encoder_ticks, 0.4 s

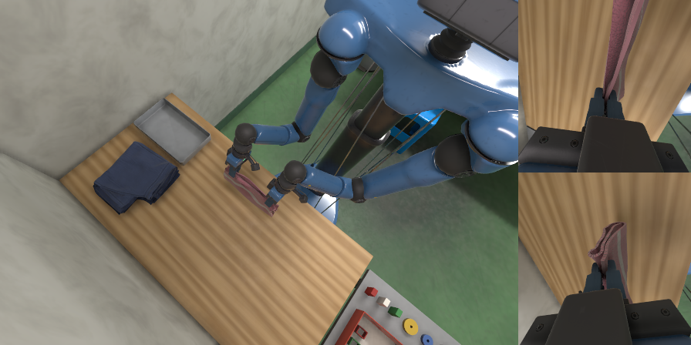R joints 23 -5 135 10 -111 72, 408 -314 208, 34 4 -94, -94 0 -34, 11. L joints -52 14 110 -14 -108 -45, 407 -122 208, 34 -6 -94, -94 0 -35, 8. Torso joints 746. Base. Camera 677 -51 1178, -32 -18 -93, -64 77 8
2308,1989,3579,2165,781,2864,11,1453,2212,3301,1885,814,1540,8,746,0,0,2048

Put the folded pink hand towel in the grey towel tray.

2310,1988,3579,2166,782,2863,6,1452,2212,3301,1884,815,1541,7,746,-11,-87,2047
